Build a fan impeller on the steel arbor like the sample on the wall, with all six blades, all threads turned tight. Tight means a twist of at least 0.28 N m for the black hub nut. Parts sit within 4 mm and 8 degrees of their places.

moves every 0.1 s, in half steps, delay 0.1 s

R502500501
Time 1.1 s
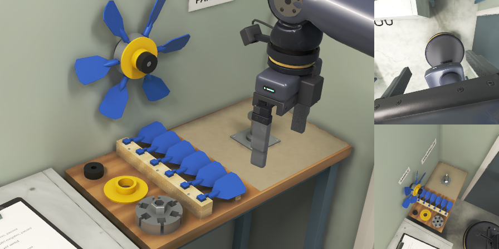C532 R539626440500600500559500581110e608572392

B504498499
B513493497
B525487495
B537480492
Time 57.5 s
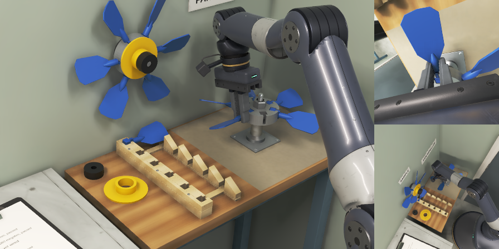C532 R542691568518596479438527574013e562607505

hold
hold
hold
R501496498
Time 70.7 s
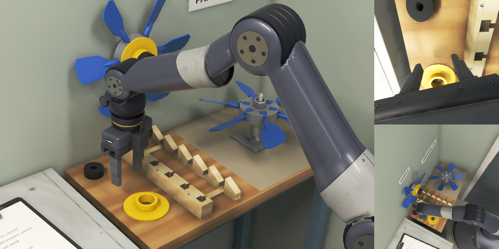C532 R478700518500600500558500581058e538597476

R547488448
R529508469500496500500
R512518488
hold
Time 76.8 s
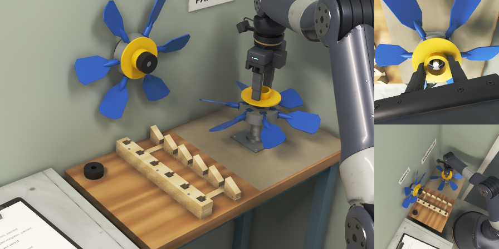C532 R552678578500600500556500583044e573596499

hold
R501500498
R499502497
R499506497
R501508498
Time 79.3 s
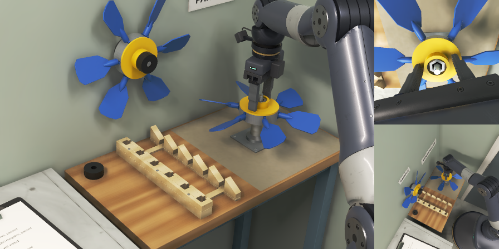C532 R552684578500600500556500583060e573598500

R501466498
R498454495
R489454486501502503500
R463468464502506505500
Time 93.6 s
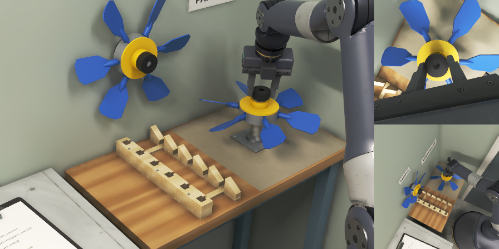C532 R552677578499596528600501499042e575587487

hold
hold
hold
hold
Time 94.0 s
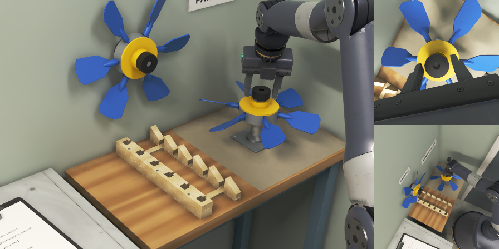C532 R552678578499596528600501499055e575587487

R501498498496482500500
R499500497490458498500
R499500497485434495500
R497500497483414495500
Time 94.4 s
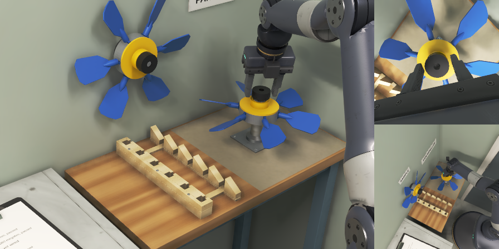C532 R552678578495597522598500520055e575588488

R499500497484402491500
R499502497489398491500
R501500498491398490500
R503498497496398489500
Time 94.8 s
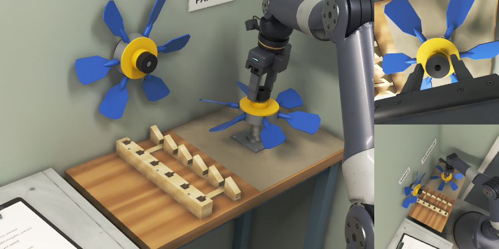C532 R552678578491599506559501581055e576593495

R503500497498398490500
R503500499499398493500
R503500499501398494500
R501498498502398495497
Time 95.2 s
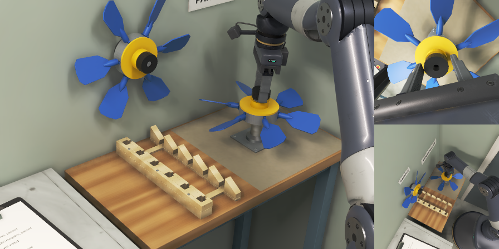C532 R552678578496600499486500599055e574596499

R501498498503398497500
R502498501503398499500
R503498499503398499500
R501500498503402499500
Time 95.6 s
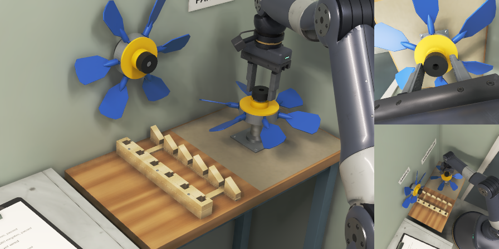C532 R552678578499600499421499561052e573597499

R501500498503416499500
R500498500500434500500
R501498498500460500500
R501500498500484500500
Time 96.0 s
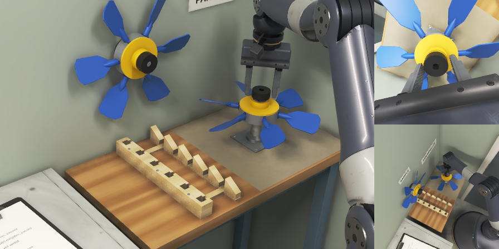C532 R552678578499600500400499508052e573597499

hold
hold
R501498498500500500483
hold
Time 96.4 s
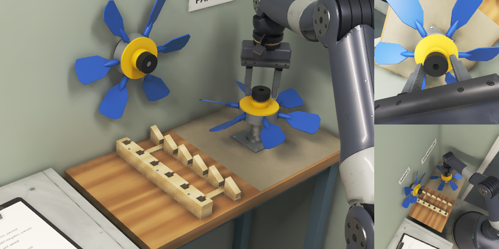C532 R552678578500600500400500504052e573597499

hold
hold
hold
R501498498500520500500
R501498498500548500504
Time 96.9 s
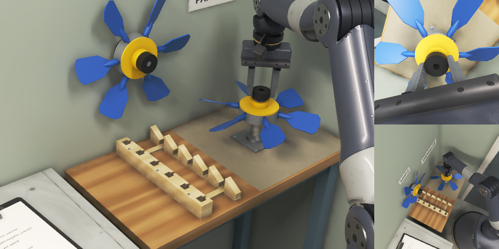C532 R552678578500600500400500504042e573597499

R500498500500574500500
R500498500500594500500
R498500499502604501500
R498500499500610500500
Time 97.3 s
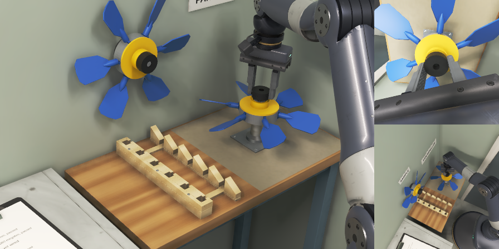C532 R553678578500600499415500553042e573597499

R498498499500608500500
R498498499500608500500
R497498501500608500500
R497498501500608500500
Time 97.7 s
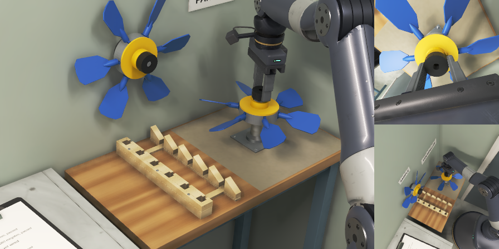C532 R553678578500600500470500596042e573596499

R497498501500608500500
R497498503500608500500
R497498503500606500500
R498498504502608501500
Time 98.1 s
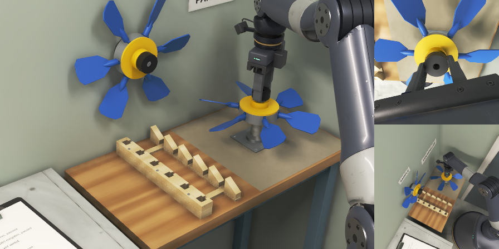C532 R553678578500600499558501582042e573597499

R498500504502610501500
R499500502500608500500
R499500502500608500500
R501498498500608500504
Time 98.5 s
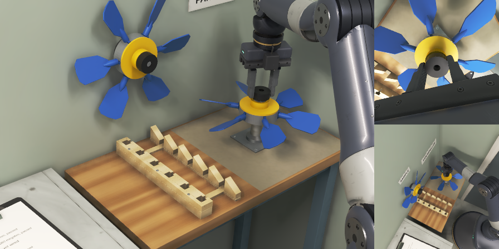C532 R552678578500600500597501524041e573597499

R501498498500608500500
R499498497500608500500
R498498499500608500500
R498498499500608500500
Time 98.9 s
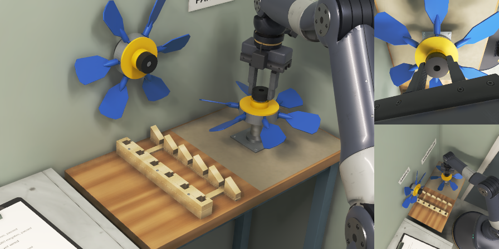C532 R553678578499600499578500438040e573597499

R498498499500608500500
R497498501500608500500
R497498501500608500500
R497498501500608500500
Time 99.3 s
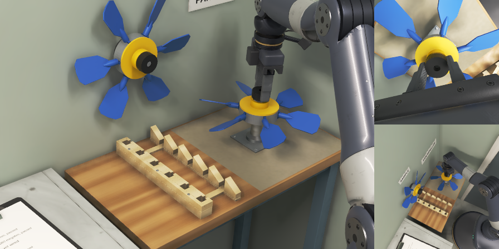C532 R553678578499600500508500400040e573596499

R497498503500608500500
R497498503500606500500
R497498503500592500500
R498498504502572501500
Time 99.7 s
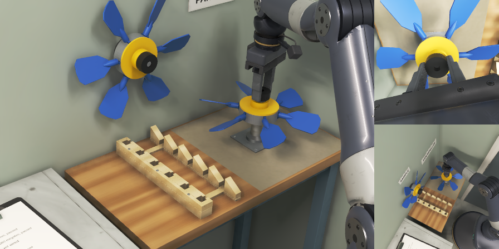C532 R553678578500600499441499419040e573597499

R498498504502546501500
hold
hold
R500500500500500500500
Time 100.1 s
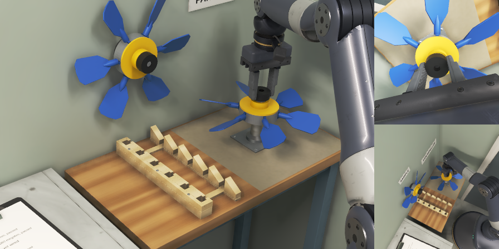C532 R553678577499600499411499454040e573597499

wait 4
R501500498500500500500
hold
hold
hold
R501500498500500500512
hold
hold
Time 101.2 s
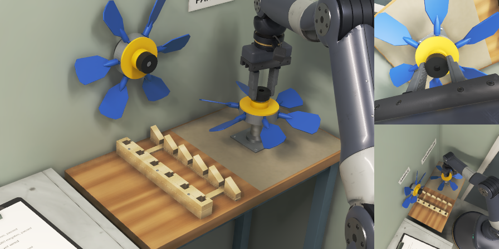C532 R553678577499600499411499455041e573596499

hold
R500498500502488501500
R498496504502462501500
R498496504502436501500
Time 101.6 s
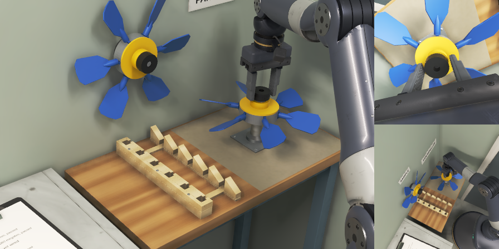C532 R552679577499600499413499451052e573596499

R499498502500414500500
R501500498500398500500
R501500498500392500500
R503498499500390500500
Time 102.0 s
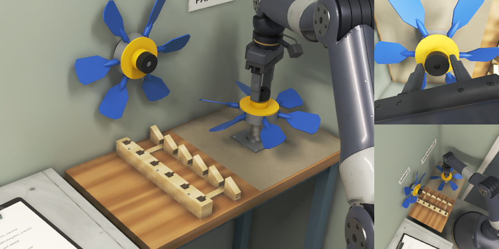C532 R552678578499600500447499415052e573597499

R501498498500392500500
R501498498500390500500
R501498498500390500500
R501500498500392500500
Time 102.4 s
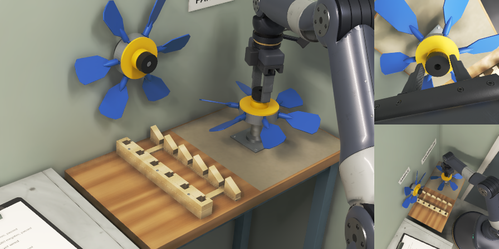C532 R552678578500600499527500404052e573597499

R501500498499392502500
R501498498499390502500
R503498499500390500500
R501498498502392501500
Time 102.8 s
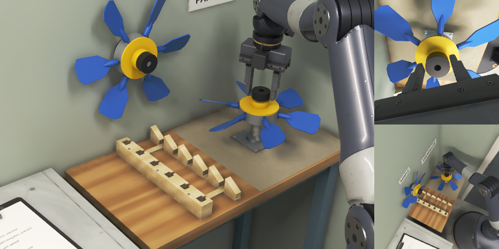C532 R552678578499600499593500464052e573597499

R501498498500392500500
R501498498500392500500
R501500498500392500500
R501500498500390500500
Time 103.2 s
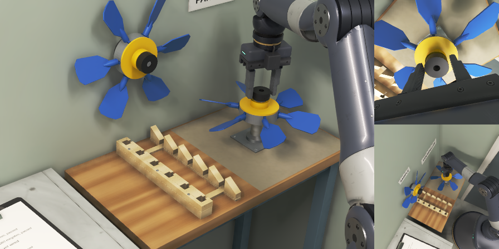C532 R552678578500600500590500543052e573597499

R501498498500392500500
R501498498500392500500
R501498498500390500500
R501500498500390500500
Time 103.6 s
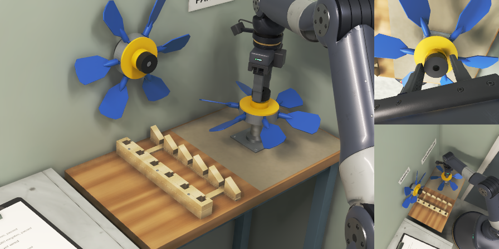C532 R552678578500600500530500595052e573597499

R501500498500390500500
R501498498500390500500
R501498498499392502500
R501498498499392502500
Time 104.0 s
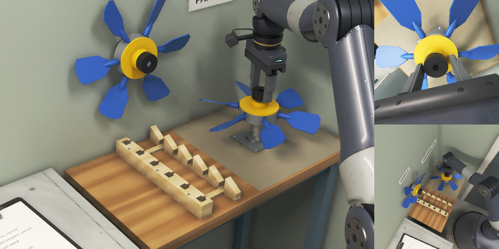C532 R552679578500600500450500586052e573597499

R503498499502392501500
R501498498502400501500
R501498498500418500500
R500500500500442500500
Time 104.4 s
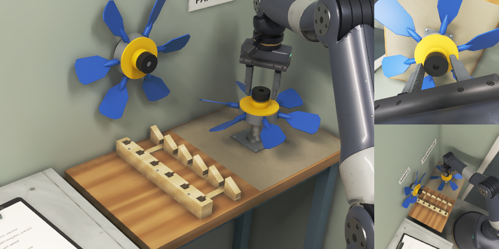C532 R552678578500600500403500525052e573596499

R501500498500470500500
R501498498
hold
R501498498500502500483
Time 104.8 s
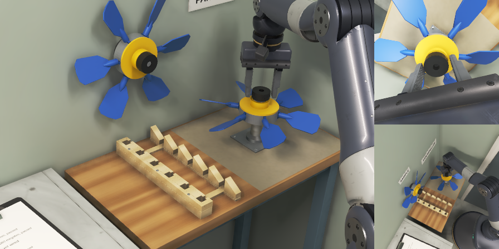C532 R552678578500600500400500497052e573597499

hold
hold
hold
R501500498502510501500
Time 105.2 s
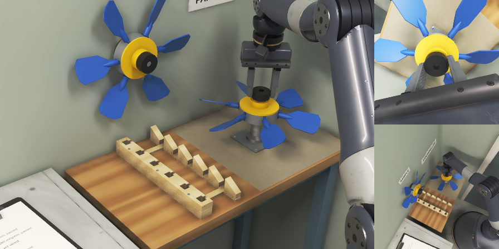C532 R552678578500600500400500498043e573597499

R501500498500536500500
R501500498500564500500
R501500498500588500500
R499500497500602500500
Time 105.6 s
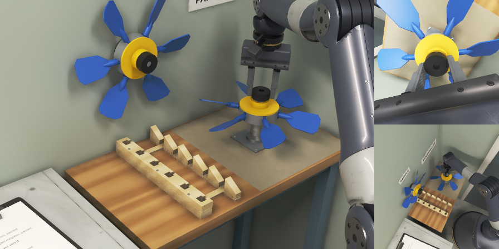C532 R552678578500600500403500524043e573597499

R498500499500610500500
R498500499500608500500
R498500499500610500500
R498500499500610500500
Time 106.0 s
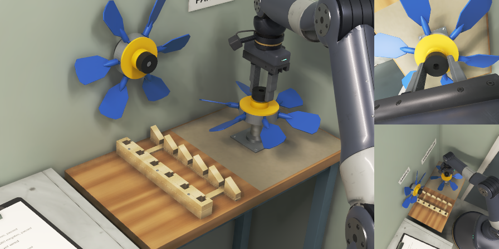C532 R553678578500600500449500586043e573597499

R497500501500608500500
R497500501500610500500
R497500501500610500500
R497500503500610500500
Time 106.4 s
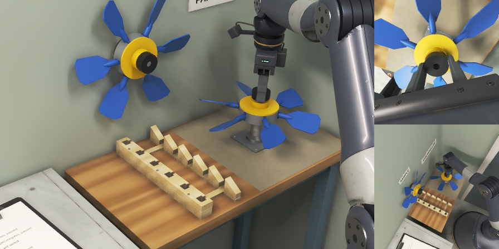C532 R553679578500600500529500596043e573597499

R497500503500608500500
R498500504502610501500
R498500504502608501500
R498500504502610501500
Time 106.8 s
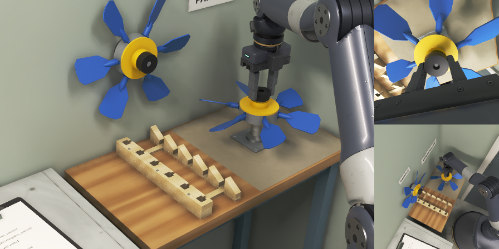C532 R553679577500600499585500553043e573597499

R498500504502610501500
R500500504503610499500
R500500504501610498500
R500500504501608498500
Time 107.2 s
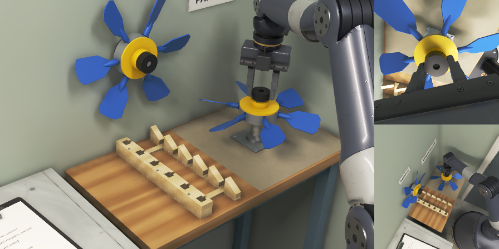C532 R552679577499600499593500464043e573597499

R500500504503608499500
R503498503503608499500
R503498503501608498500
R503498503501610498500
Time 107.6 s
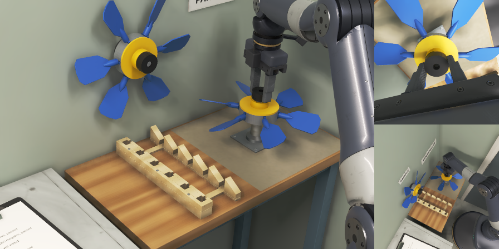C532 R552679578499600499537500407043e573597499

R504498502501610498500
R502498501500608500500
R502498501500608500500
R502500501501600498500
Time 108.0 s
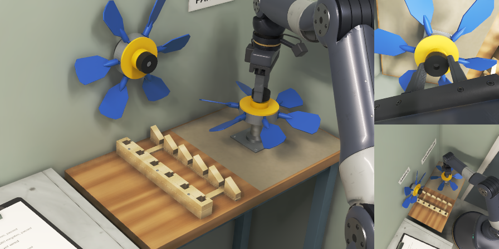C532 R552679578499600499457499410043e573597499

R502498501501582498500
R502498501500560500500
R503498499500530500500
hold
